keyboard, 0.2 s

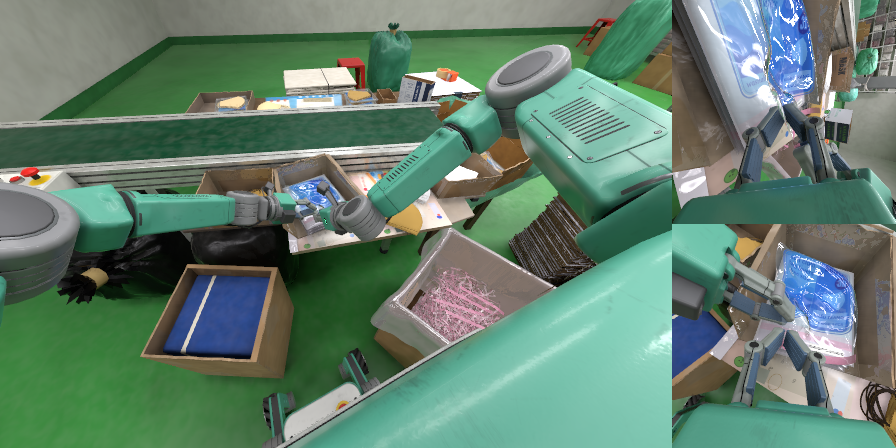R -46 486 444, -47 62 63, 83 5 56, 3. L -76 506 481, 70 53 48, 43 -85 30, 3. Base. Head -25 50. Camera 1234, 0 77 64, 100 0 0

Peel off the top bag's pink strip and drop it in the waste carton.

R> d1 r2 s3 x3 L> x3
